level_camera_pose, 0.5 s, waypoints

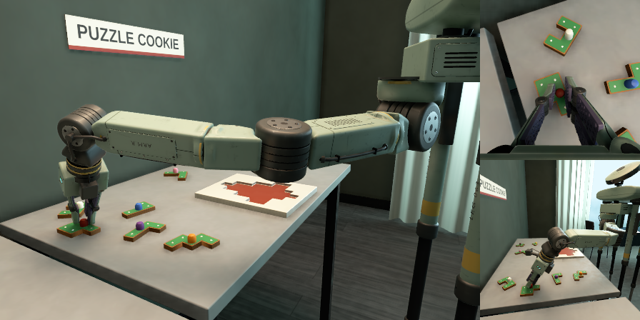R -360 298 701, -30 87 39, 79 0 61, 17. Base. Camera 336, 0 24 97, 100 0 0
R410575425470587539579500561017 B500500500

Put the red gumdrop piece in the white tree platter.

R414566427468587537575499566013
